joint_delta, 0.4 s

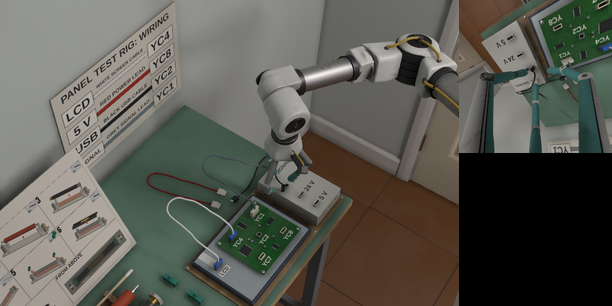R joints 78 44 -76 100 -107 101 -154, 523 -187 107, 7 -15 -99, 90 45 0, 42, tips 0 -27 200, 31 18 199, -17 10 200. Torso joints 390. Base. Camera 172 761 1437, 29 -56 -78, -89 -46 0

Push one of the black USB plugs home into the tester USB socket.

R507495493504495501454499t500500500i500500500m500500500
